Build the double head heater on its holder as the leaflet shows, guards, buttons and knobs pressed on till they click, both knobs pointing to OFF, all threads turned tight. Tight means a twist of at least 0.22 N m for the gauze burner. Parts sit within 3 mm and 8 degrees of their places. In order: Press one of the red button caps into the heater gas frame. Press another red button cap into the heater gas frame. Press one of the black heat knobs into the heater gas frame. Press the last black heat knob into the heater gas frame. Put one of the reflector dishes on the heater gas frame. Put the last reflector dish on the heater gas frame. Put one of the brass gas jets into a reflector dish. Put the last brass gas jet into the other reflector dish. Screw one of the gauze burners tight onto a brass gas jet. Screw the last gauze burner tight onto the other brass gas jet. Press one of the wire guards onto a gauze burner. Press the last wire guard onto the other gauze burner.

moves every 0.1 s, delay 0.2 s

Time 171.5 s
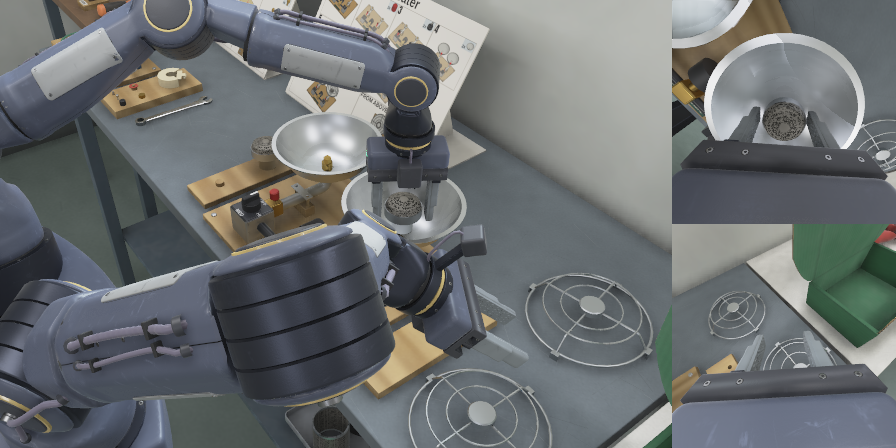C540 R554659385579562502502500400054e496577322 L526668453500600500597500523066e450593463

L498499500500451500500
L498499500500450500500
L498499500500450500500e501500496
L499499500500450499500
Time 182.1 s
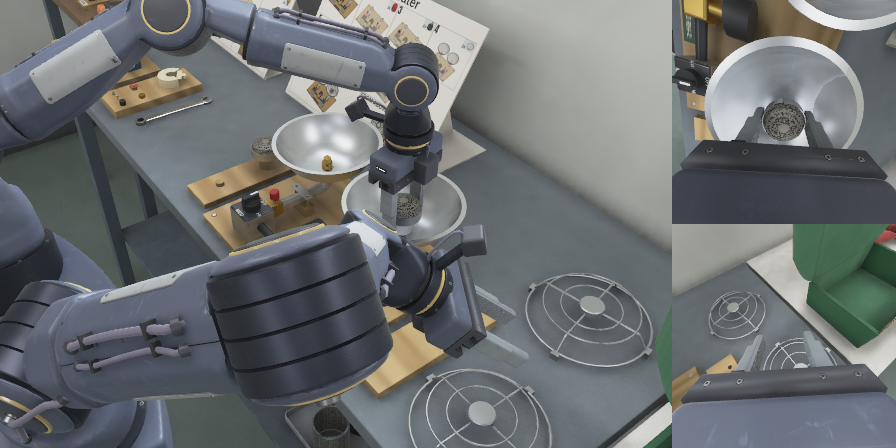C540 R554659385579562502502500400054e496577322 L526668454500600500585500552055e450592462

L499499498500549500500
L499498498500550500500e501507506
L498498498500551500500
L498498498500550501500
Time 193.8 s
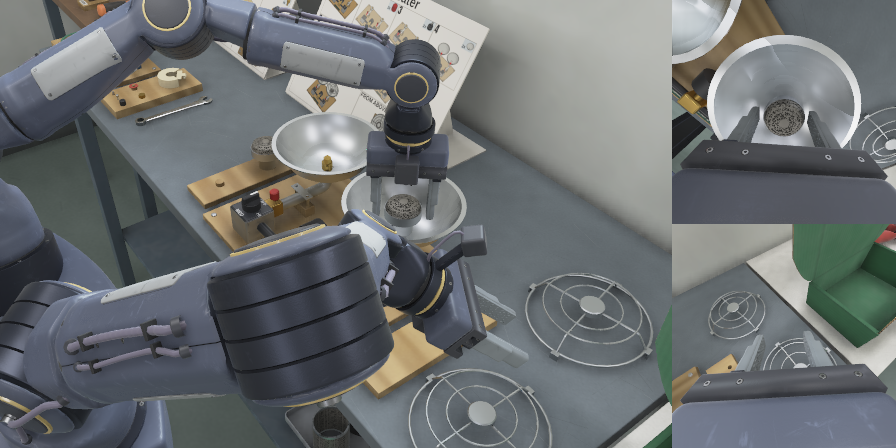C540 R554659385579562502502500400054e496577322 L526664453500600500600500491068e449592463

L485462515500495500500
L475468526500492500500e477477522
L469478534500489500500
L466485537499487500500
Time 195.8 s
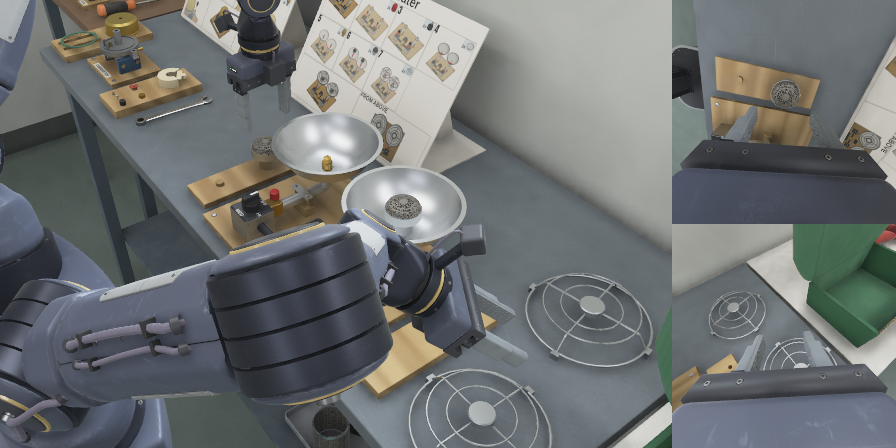C540 R554659385579562502502500400054e496577322 L469671517500600499571501571074e404572495

L498512500
L499503499
hold
hold
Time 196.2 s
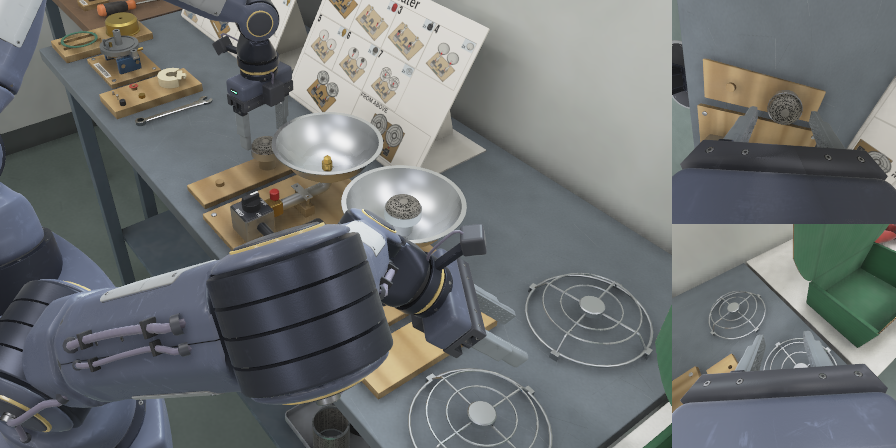C540 R554658385579562502502500400054e496577322 L469676518500600500570501571074e405575497

hold
L499499500
L499502500
L500508501
L500512501
L499514501500500499500
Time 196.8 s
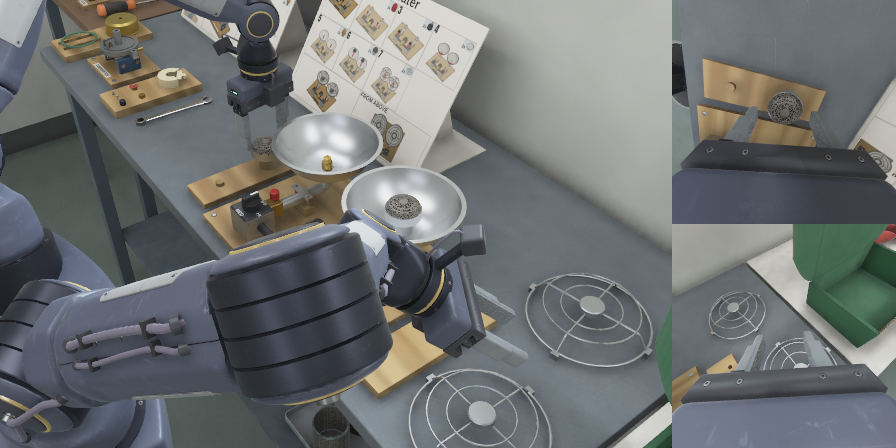C540 R554658385579562502502500400054e496577322 L469676518500600500570500571074e406576497

L499514500
L499514500
L499510500
hold
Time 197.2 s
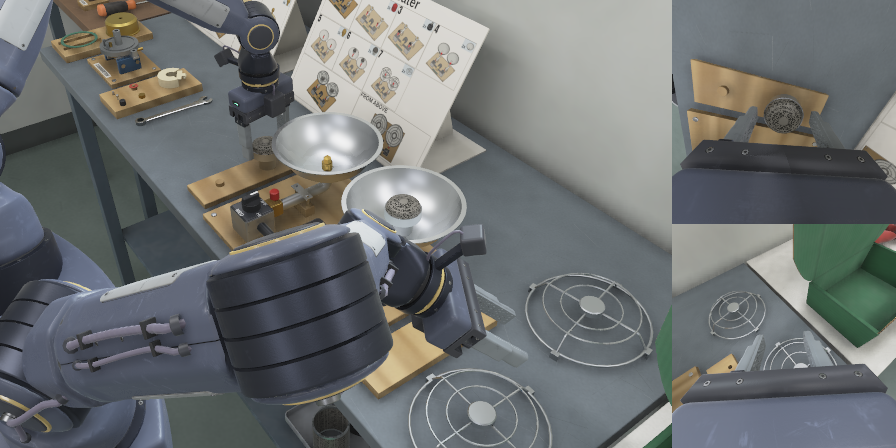C540 R554658385579562502502500400054e496577322 L469683518500600500570500571074e408579499

hold
L499499499501500500460
L499500499500500500460
L499499500500500500460
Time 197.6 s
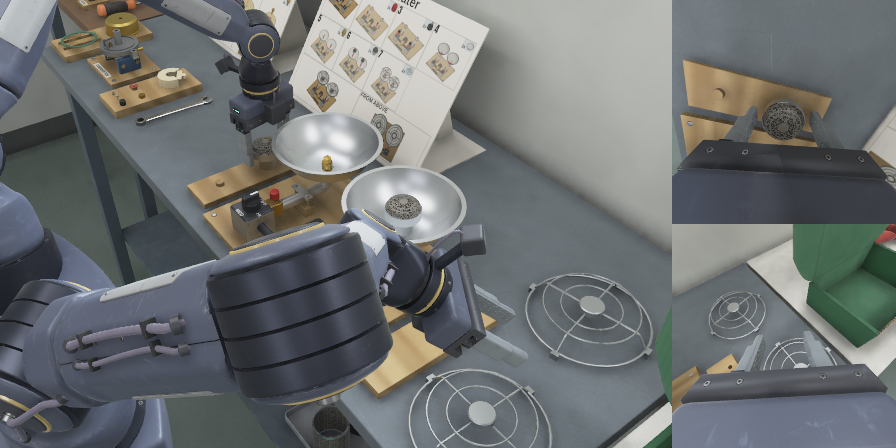C540 R554658385579562502502500400054e496577322 L469685518500600500570500571074e408580499

L499499500
hold
L499499500500500500460
L499499500500500500490
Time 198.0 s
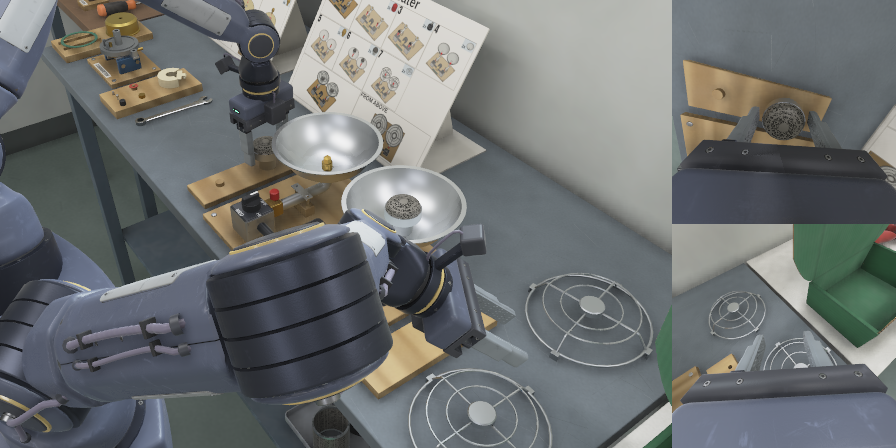C540 R554658385579562502502500400054e496577322 L469685518500600500570500571056e408580499

L499499499500500500490
L499499499500500500490
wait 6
L500499500
hold
L500499499
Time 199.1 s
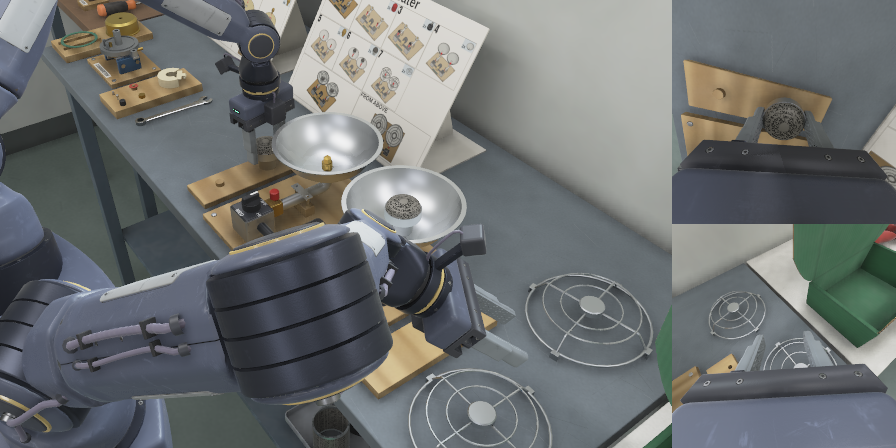C540 R554658385579562502502500400054e496577322 L469685518500600500570500571055e408580499

hold
hold
L499489499
L499478499500499500500
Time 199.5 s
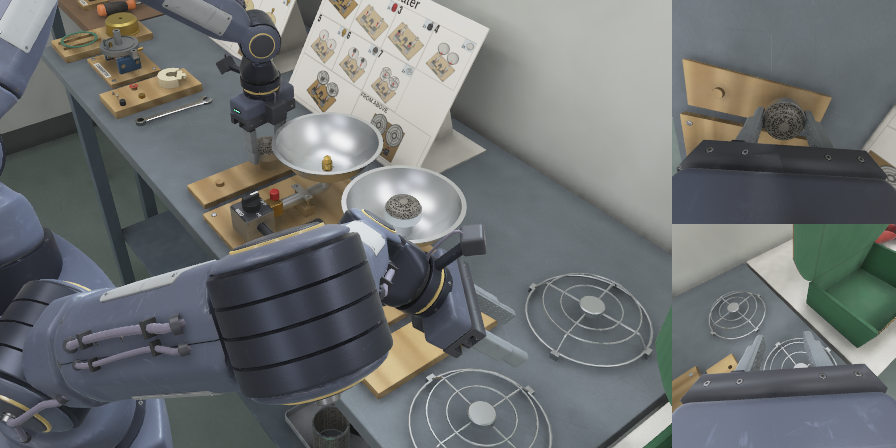C540 R554658385579562502502500400054e496577322 L469685518500600500570500571055e409580499

L499467499500496500500
L498462497500492500500
L498466495500487500500
L497474494500484500500
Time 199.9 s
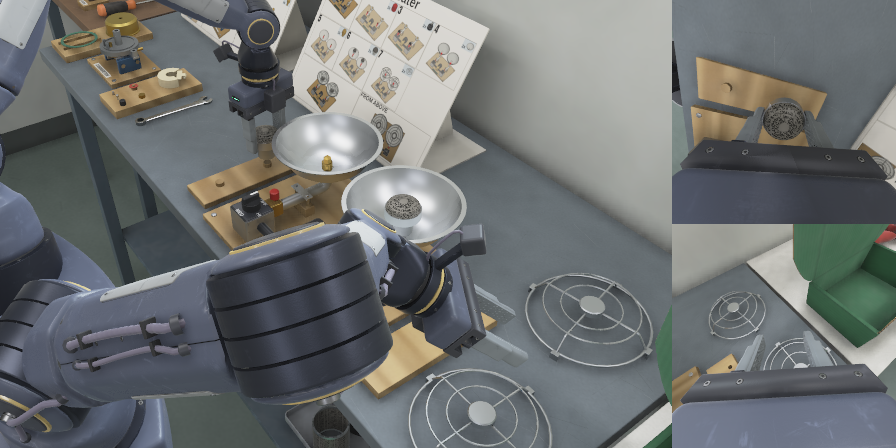C540 R554658385579562502502500400054e496577322 L469674518500600500567500574055e405573496

L497479492500483500500
L497479491500482500500
L497481488500482500500
L497483487500482500500
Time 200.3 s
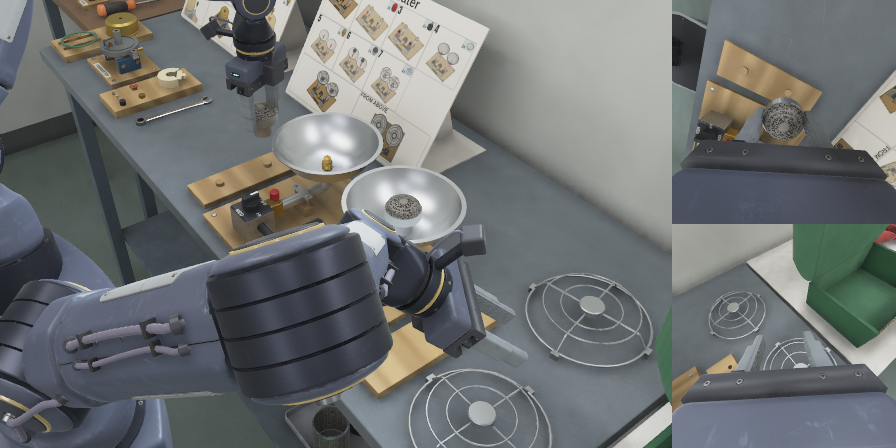C540 R554659385579562501502500400054e496577322 L468663515500600500547500588055e402567491

L498483485500482500500
L500485484500482500500
L502486482500482500500
L503488482499482500500
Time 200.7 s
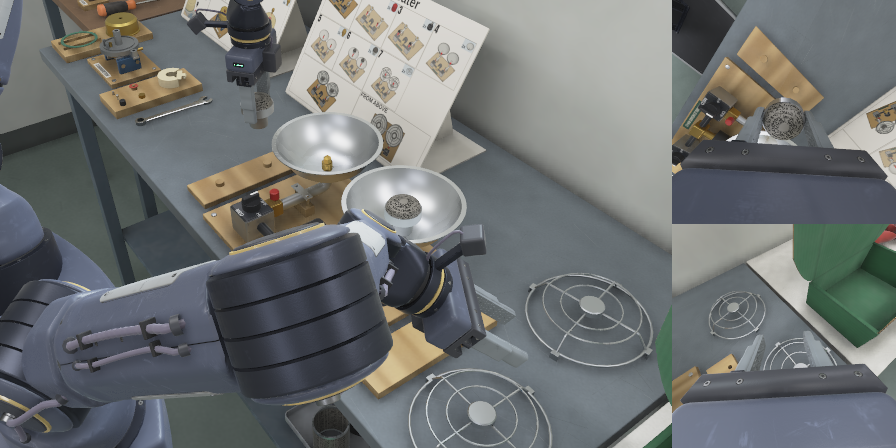C540 R554658385579562501502500400054e496577322 L468656509500600501521499598055e401562485

L506490482500482500500
L509493483500482500500
L512495484500482500500
L515497485500482500500
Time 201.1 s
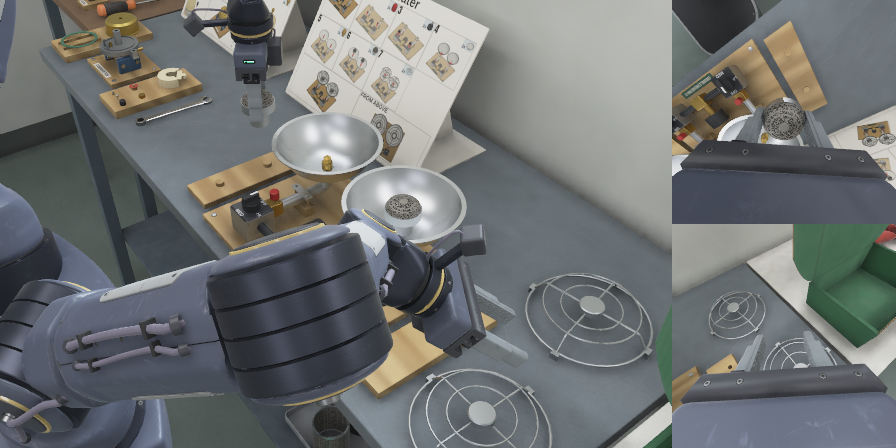C540 R554658385579562502502500400054e496577322 L470651501500600501493499600055e402559481

L517499488500482500500
L518500490500482499500
L518502492500483499500
L519503494500482499500
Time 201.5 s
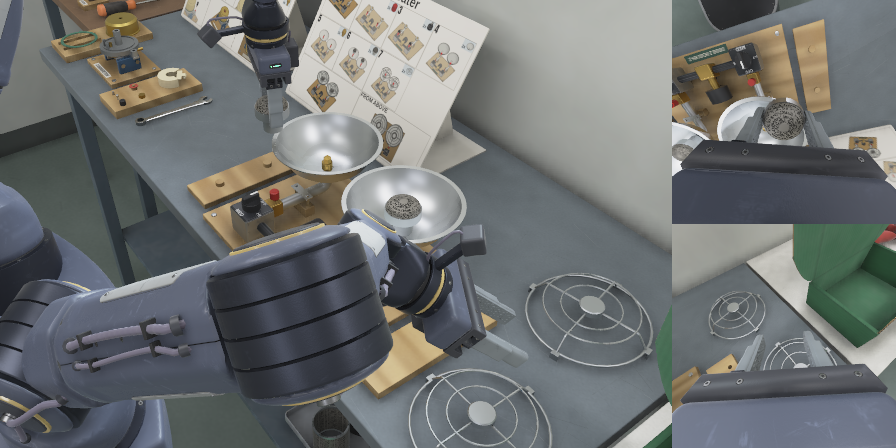C540 R554659385579562502502500400054e496577322 L477651495499600500466500594055e409560478

L519504496500482500500
L519505498500482500500
L519507499500482499500
L518508500500483499500
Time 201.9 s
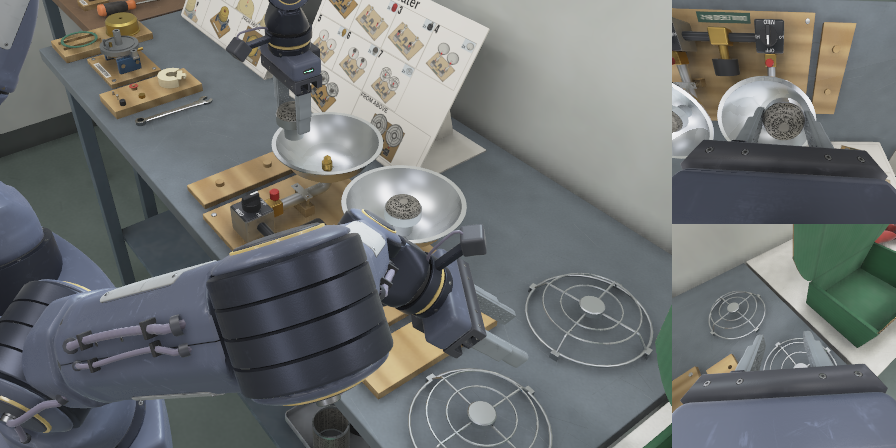C540 R554659385579562502502500400054e496577322 L486652493500600500441499581055e417564476

L518511501500483500500
L517515501500485500500
L511519501500490499500
L505520501500495499500
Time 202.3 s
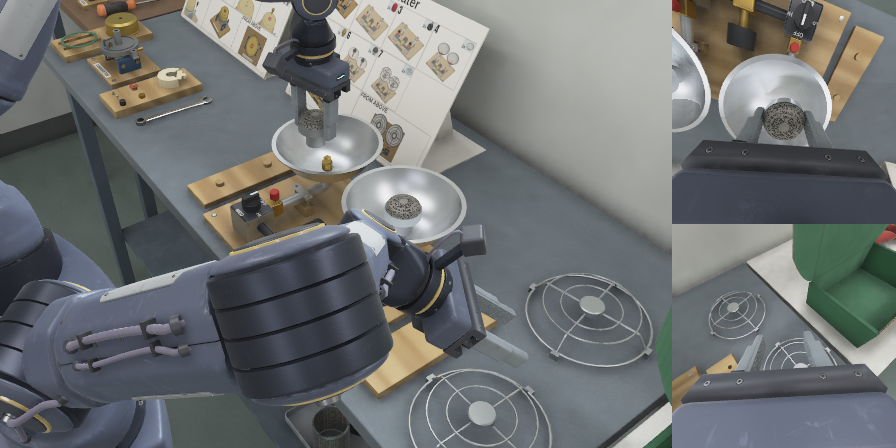C540 R554659385579562502502500400054e496577322 L496658493499600500421499561055e426569475

L501512501
hold
hold
hold
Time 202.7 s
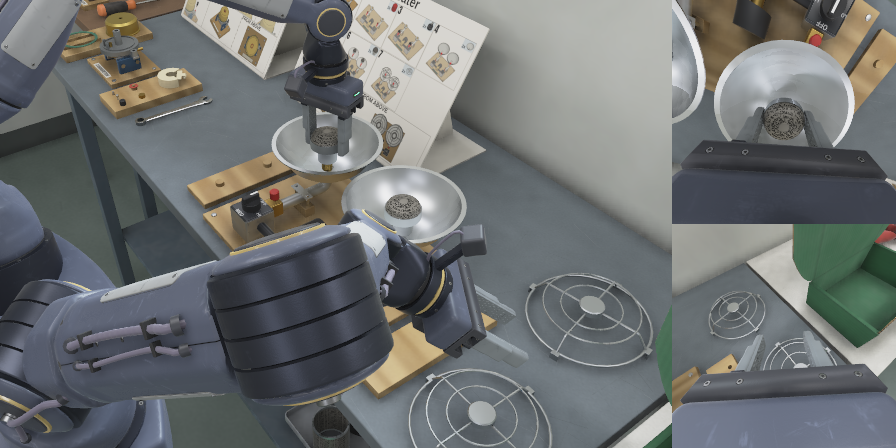C540 R554659385579562502502500400054e496577322 L498664493500600500418500557055e429572475

L497499500501500500500
L497499501
L497498501
L498499501
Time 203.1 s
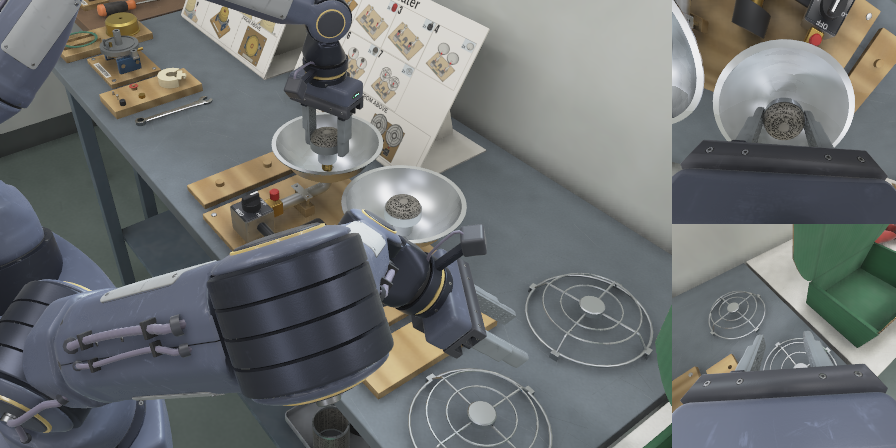C540 R554659385579562502502500400054e496577322 L497664493500600501418500557055e428572475

L498501500
L499503500
L499504500
L499504500
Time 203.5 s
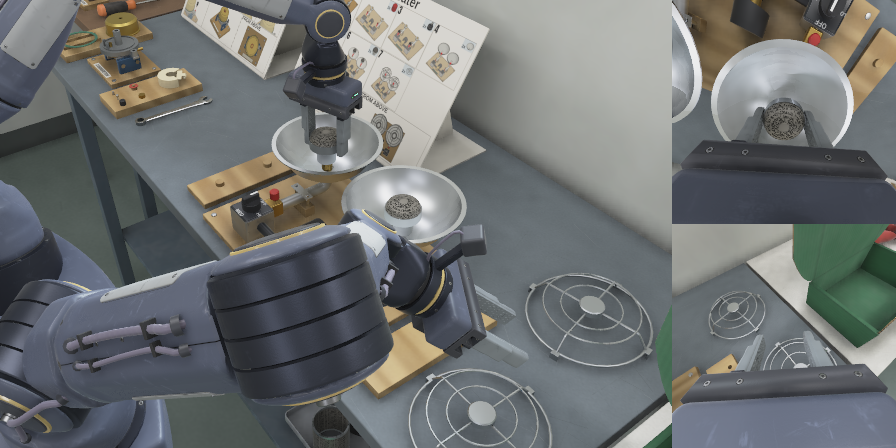C540 R554659385579562502502500400054e496577322 L497665493500600501418499557055e428572475

hold
hold
hold
L499501500
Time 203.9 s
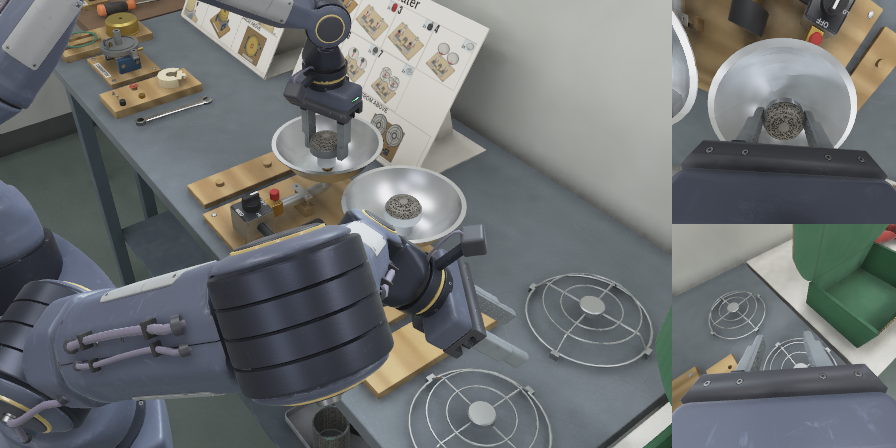C540 R554659385579562502502500400054e496577322 L497666494500600501418499557055e429572475

L499502500
L498503500
L498502500500503500500
L498501499500521501500e499505509
L498501499500540501500
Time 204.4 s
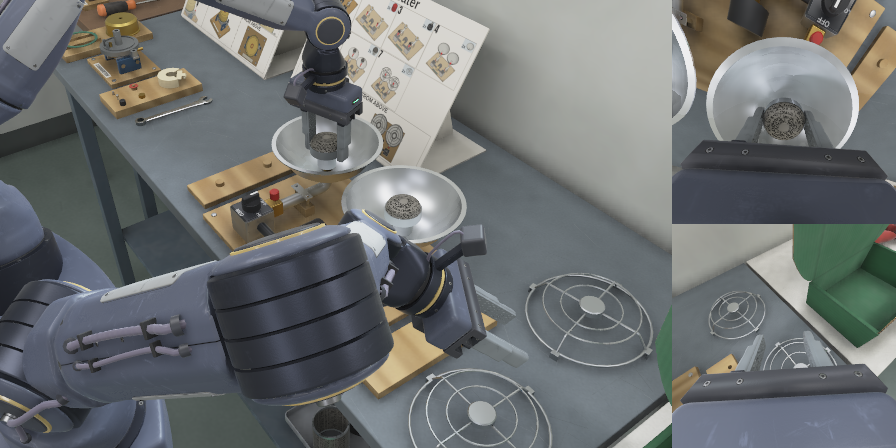C540 R554659385579562502502500400054e496577322 L497667494500600501418500558055e429573475

L498501499500548501500
L498501499500550501500
L498501499500551501500
L498501499500550501500
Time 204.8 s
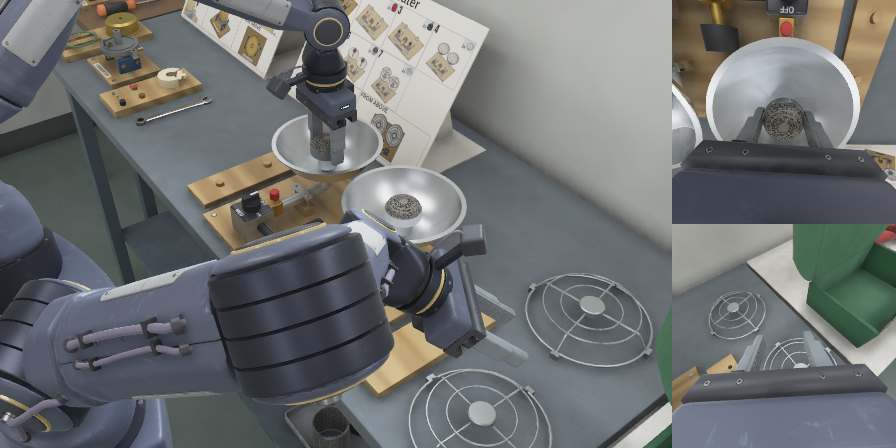C540 R554659385579562502502500400054e496577322 L497667494501600501463500593055e427575481

L498500499500550501500
L498500499500550502500
L498500499501550501500
L498500499500551501500
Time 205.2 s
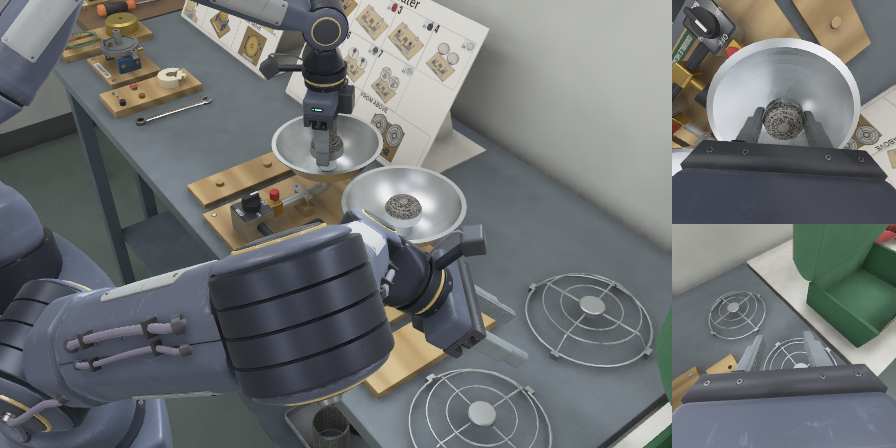C540 R554659385579562502502500400054e496577322 L497667494501600500537500593055e425577485

L498500499500551501500
L498500499500551501500
L498500499500550501500
L498500499500550501500
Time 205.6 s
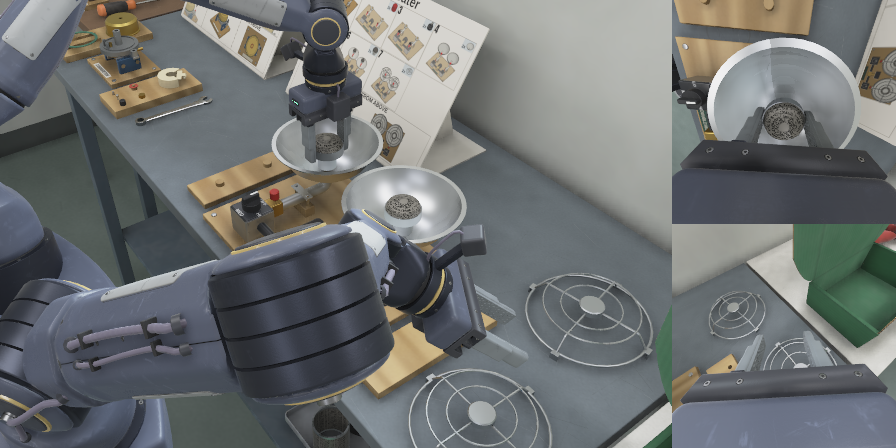C540 R554659385579562502502500400054e496577322 L497667494500600500591500541055e424580489

L498500499500550501500e498512510
L498500499500550501500
L498500499500550501500
L498500499500550501500
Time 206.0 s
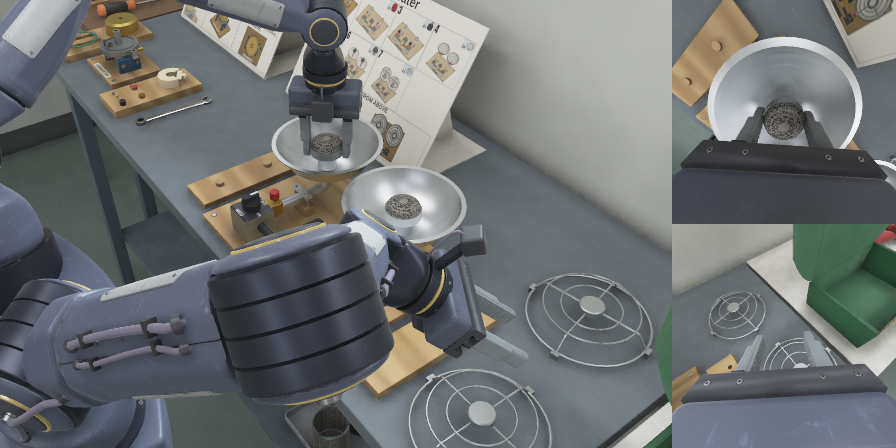C540 R554659385579562502502500400054e496577322 L497667494500600500594500467055e422584493

L498500499500550501500
L497500499501546501512
L497500499501529501500
hold
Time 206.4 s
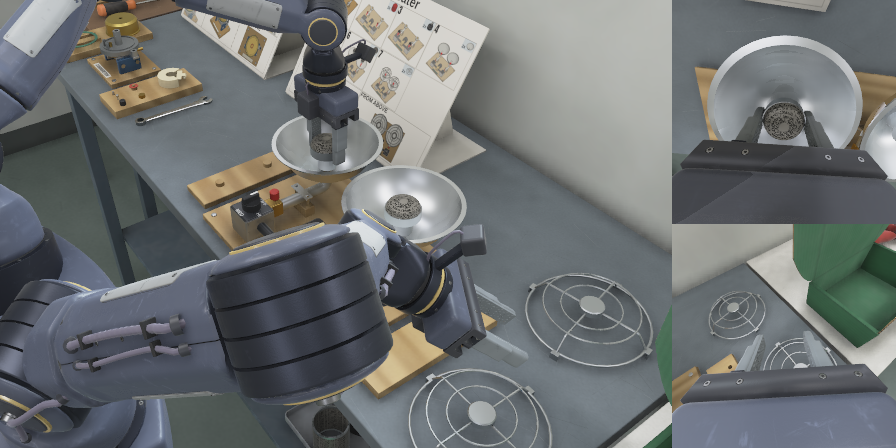C540 R554659385579562502502500400054e496577322 L497667494500600500546500411055e421587496

hold
L499499500
hold
hold
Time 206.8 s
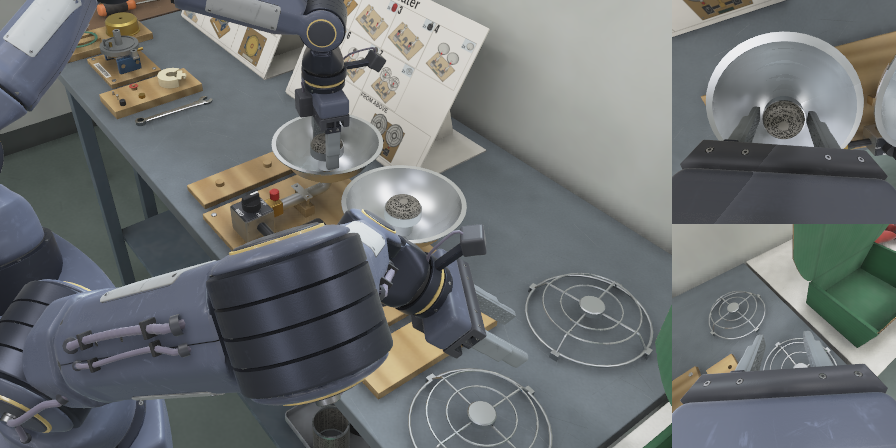C540 R554658385579562502502500400054e496577322 L497667493500600501530501405067e421587496

L499500501
hold
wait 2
L499500500500478500500
L499500500500456500500
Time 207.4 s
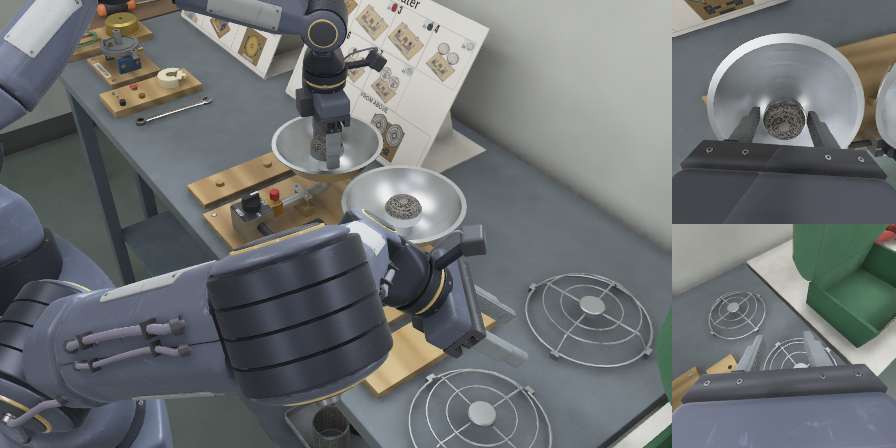C540 R554659385579562502502500400054e496577322 L497668494499600501531501405067e422588496

L499499499500449499500
L499498499500447499500e502494494
L499499500500448500500
L499500500500448500500
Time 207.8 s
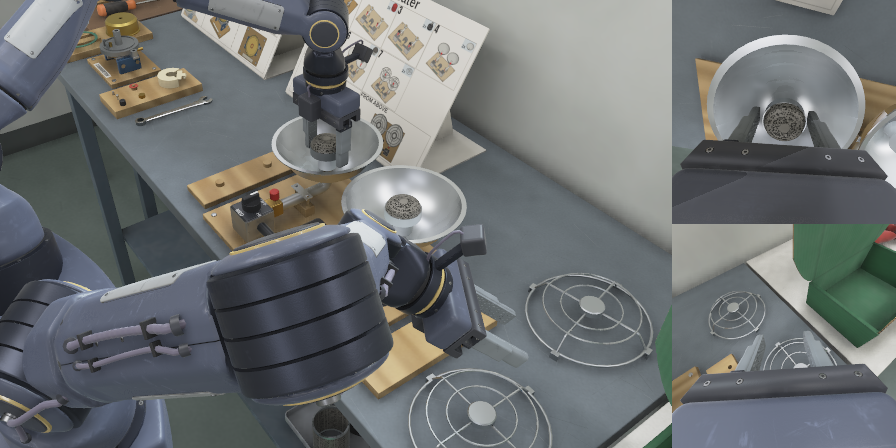C540 R554659385579562502502500400054e496577322 L497668494500600501581501441067e423585493

L499499500500448500500
L499499500501448500500
L499499500501448499500
L499499499500447499500
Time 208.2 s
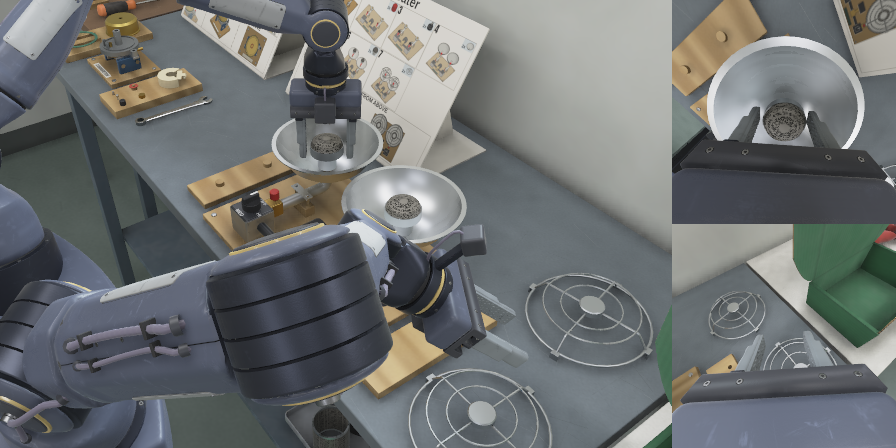C540 R554659385579562502502500400054e496577322 L497668494499600501596501526067e424581489

L498499500500447500500
L499499500500448500500e504496493
L499499500500449499500
L498499500500447499500
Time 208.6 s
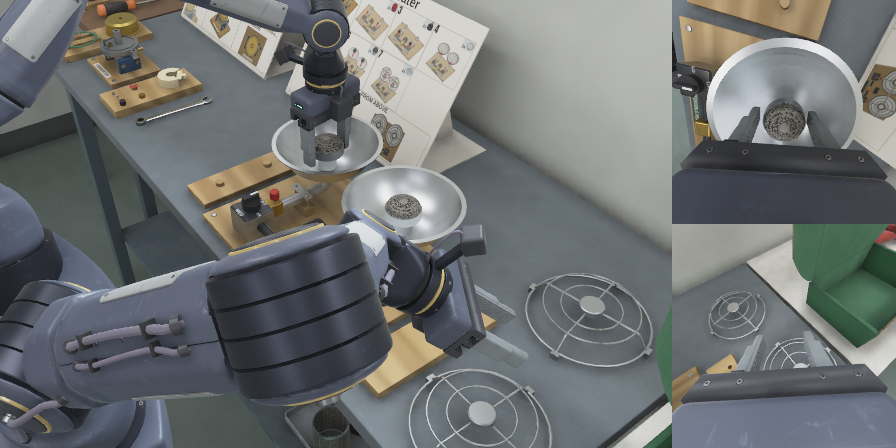C540 R554659385579562502502500400054e496577322 L497668494499600501557500582067e426578485

L499499499500446500500
L499499500500447500500
L499500500500448500500
L498500500500448500500
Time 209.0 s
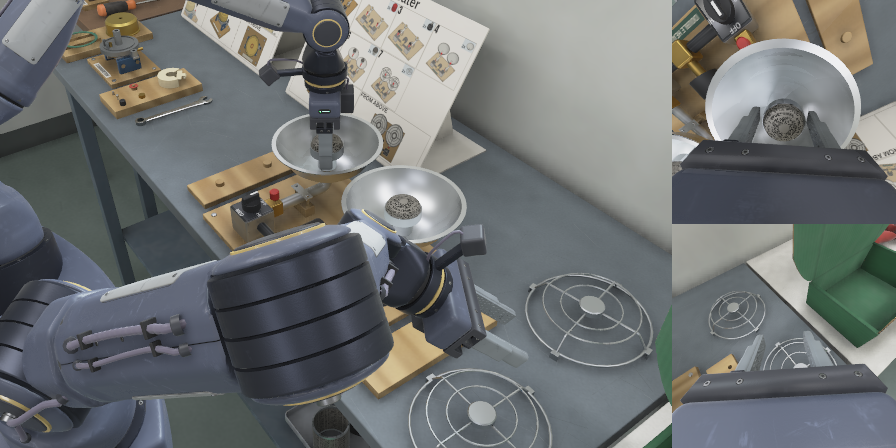C540 R554659385579562502502500400054e496577322 L497668494500600500480500598067e427575481

L499499500501449500500
L499499500501447499500
L499499500500448499500
L498499500500447499500
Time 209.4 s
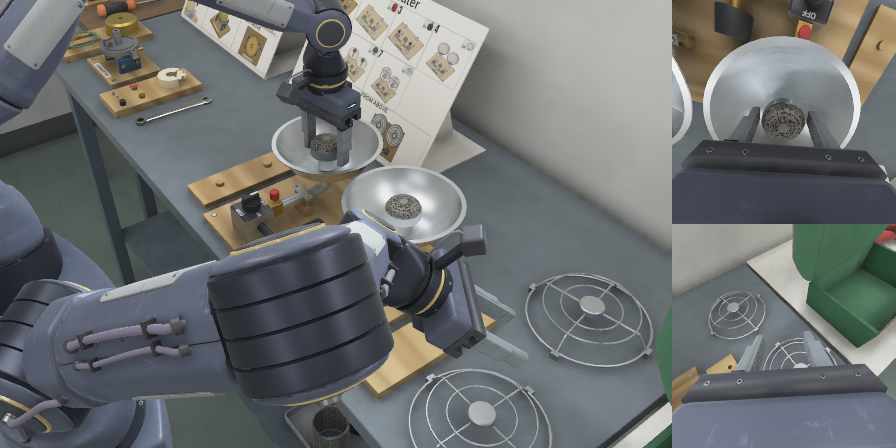C540 R554659385579562502502500400054e496577322 L497668494499600501416499555067e430573475

L498500500500448500500
L498500500500448500500
L499499500501448499500e506500490
L499499500501452499500
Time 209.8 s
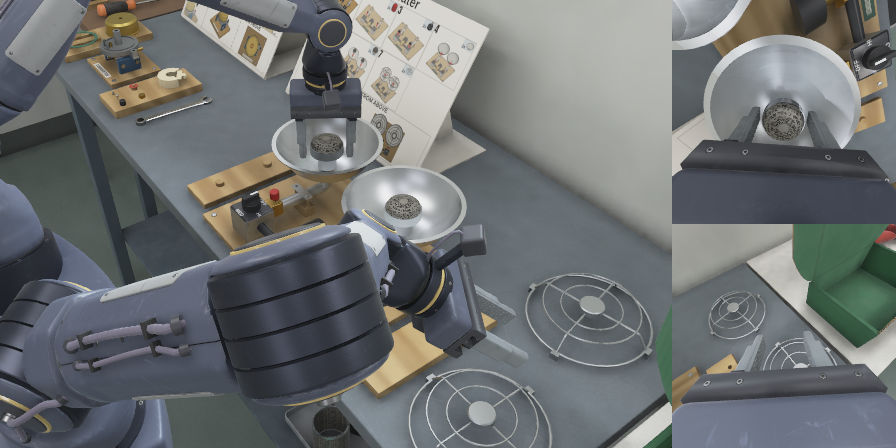C540 R554659385579562502502500400054e496577322 L497668494499600501403499477067e433572469

L499499500500470500500
L499499500500490500500
hold
L498499500500500500482
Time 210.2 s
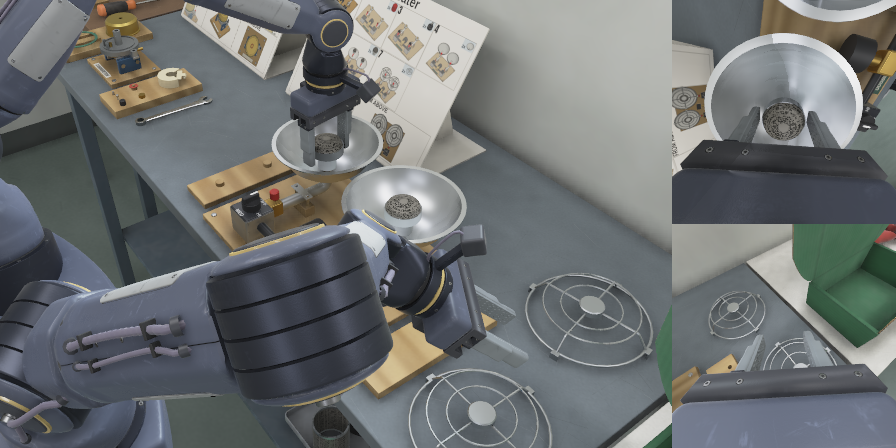C540 R554659385579562502502500400054e496577322 L497668494499600501430500429067e434572466

hold
hold
hold
hold
hold
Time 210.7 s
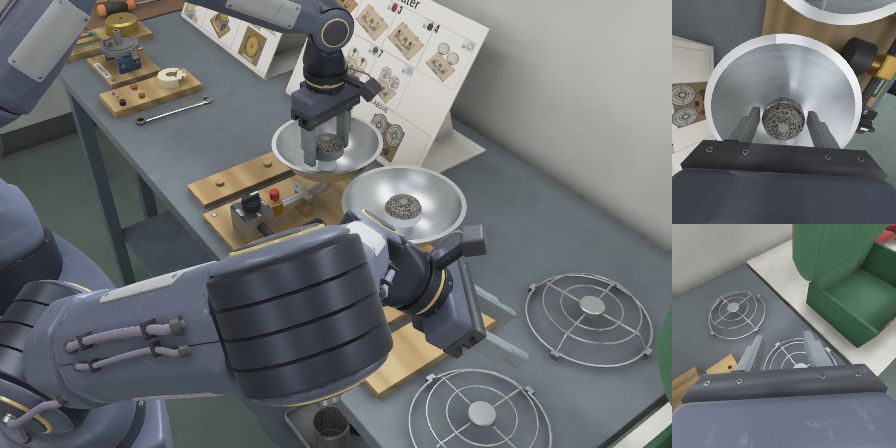C540 R554659385579562502502500400054e496577322 L497668494499600501430500428056e434572466

hold
L498500500500500500493
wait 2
L498500500500522500504
L498500500500545500500
L498500500499553500500
L498500500499552501500
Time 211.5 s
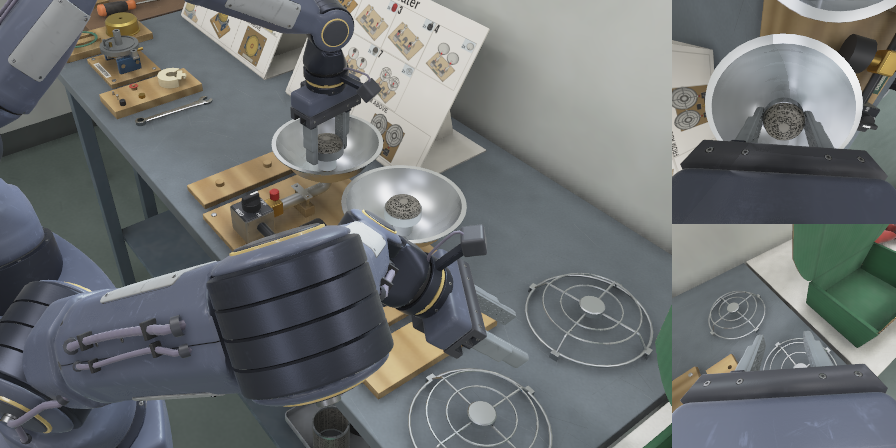C540 R554659385579562502502500400054e496577322 L497668494499600501416500446055e433572468

L498500500500552501500
L498500500499552501500
L498500500499554501500
L498499500500552501500
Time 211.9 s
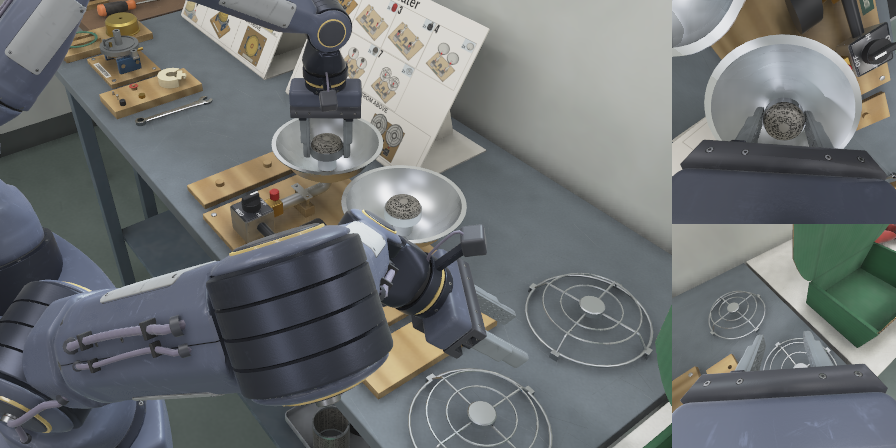C540 R554659385579562502502500400054e496577322 L497668494500600501403500523055e430573474

L498499500500552501500
L498499500500552501500
L498499500500552501500
L498499500500552501500
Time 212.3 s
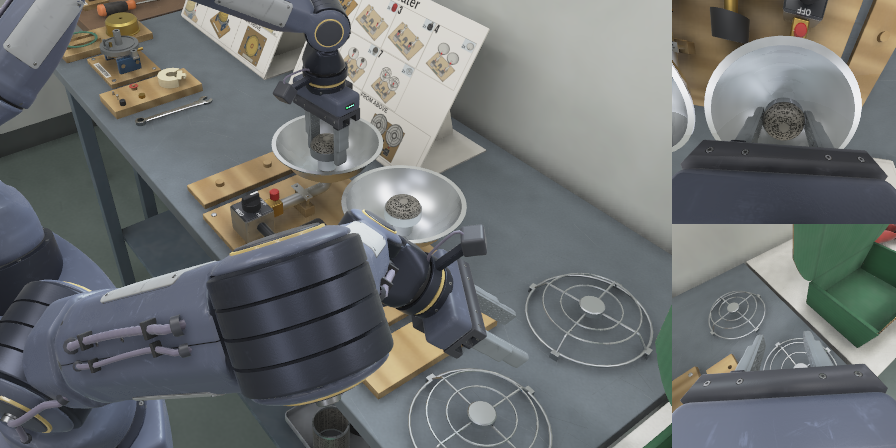C540 R554659385579562502502500400054e496577322 L497668494500600500449500586055e428575480

L498499500500553501500
L498499500500553501500
L498499500500552500500
L498499500500552500500
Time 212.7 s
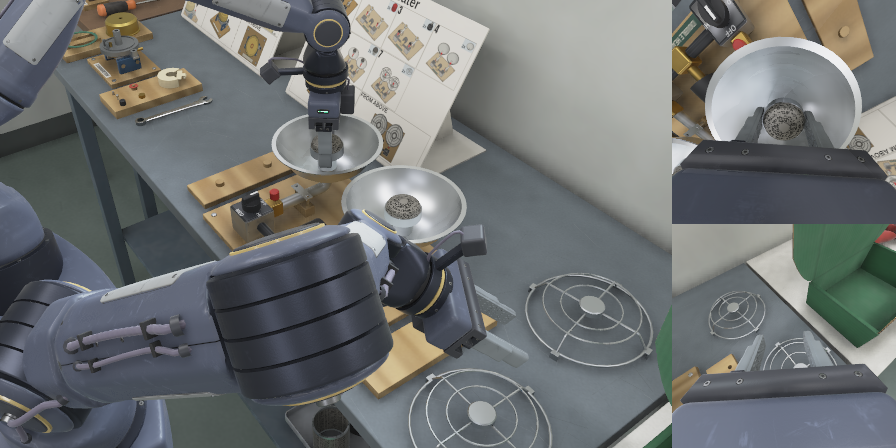C540 R554659385579562502502500400054e496577322 L497668494500600500526500596055e426577484

L498499500500552500500e497510513
L498499500500553500500
L498499500500552501500
L498499500500553501500
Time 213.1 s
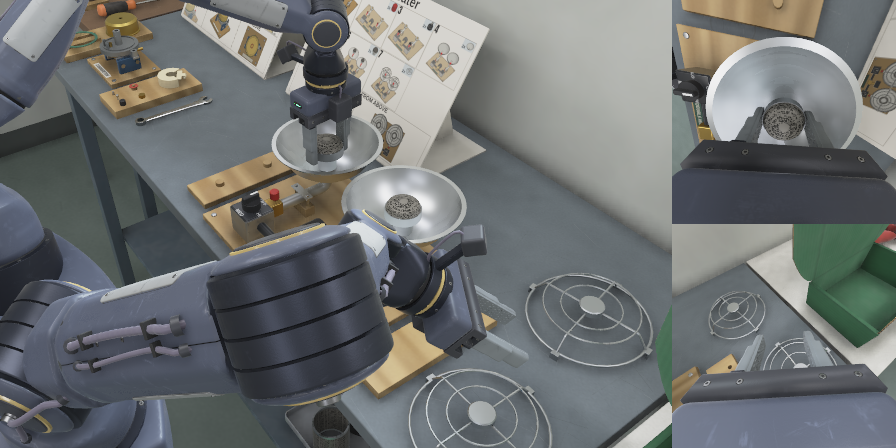C540 R554659385579562502502500400054e496577322 L497668494500600500587500549055e424581489

L498499500500552501500
L498499500500552501500
L498498500500552501500
L498498500500553501500
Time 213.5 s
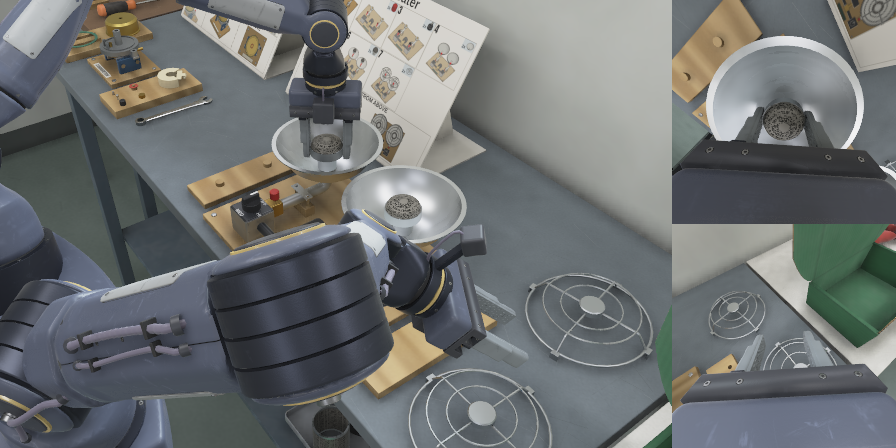C540 R554659385579562502502500400054e496577322 L497668494500600501596500472055e423584493

L498498500500553501500
L498498500500548501511e500512508
L498498500500531501500
L498498500500511501500
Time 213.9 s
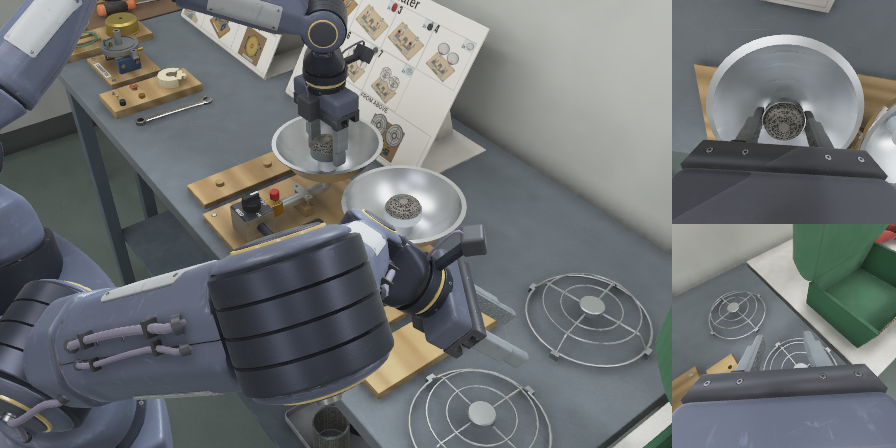C540 R554659385579562502502500400054e496577322 L497668494500600500547500412055e422588497

hold
hold
hold
hold
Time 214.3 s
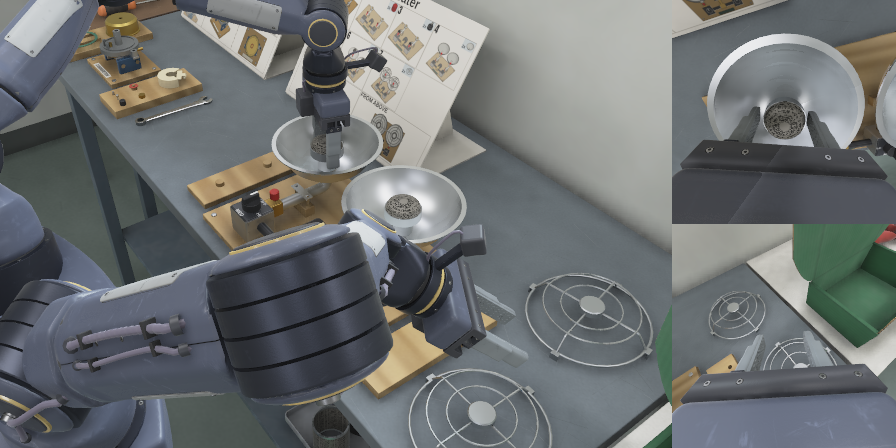C540 R554658385579562502502500400054e496577322 L497667494499600500530501405066e422589497

hold
L499500500501478500500
L499500500501455499500
L499499500500448499500
L499499499500448499500
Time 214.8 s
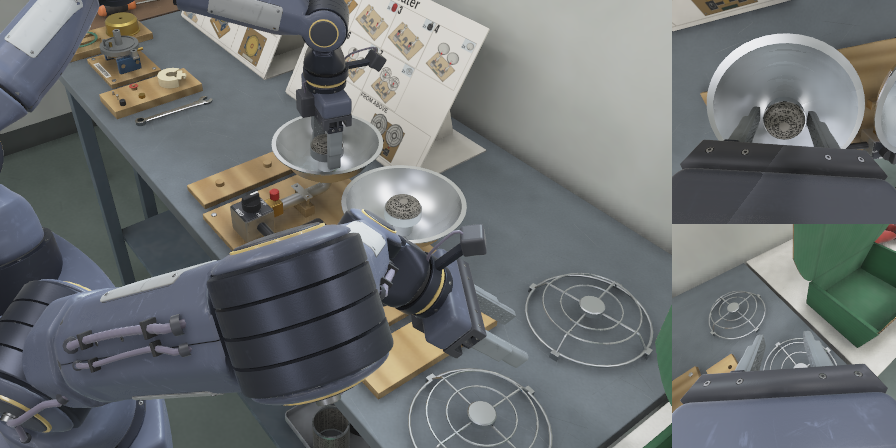C540 R554659385579562502502500400054e496577322 L497668494499600501560501420066e422587495

L499498500500447500500
L499499500500447500500
L499499500500447499500
L499499499501447499500
